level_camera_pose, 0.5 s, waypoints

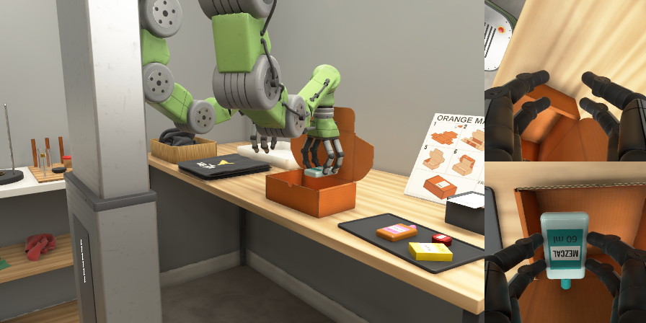R 234 264 1159, 0 100 0, -56 0 83, 49, tips 18 -32 146, 18 33 146, -18 32 146, -18 -32 146. L 75 235 1357, 4 100 7, 42 -8 90, 37, tips 18 26 146, 18 -26 147, -18 -26 146, -18 27 147. Base. Camera 1211, 0 21 98, 100 1 0
R558566540500600500444500583049t500500500i500500500m500500500r500500500 L519559589504600507542492590037t500500500i500500500m500500500r500500500 B500500500

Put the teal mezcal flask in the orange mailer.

R545576559500600501442499582034t500513497i500481495m500481495r500519495
